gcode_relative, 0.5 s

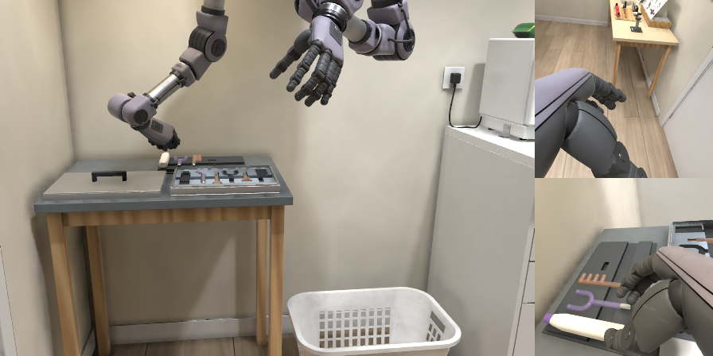R 104 -469 105, -40 -58 -71, -76 64 -10, 40, tips 15 19 124, 23 74 125, 5 74 125, -11 40 66, -27 38 60. L 370 293 369, 50 -42 -76, -49 -86 16, 96, tips 15 12 123, 26 -105 124, 5 -106 125, -16 -106 122, -40 -102 103. Base. Camera 1023 855 439, -71 -65 -28, -68 73 1

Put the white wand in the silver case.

T1 G91 G1 X-31.5 Y-39.1 Z-20.8 A4.9 B-4.4 C0.6 S40.4
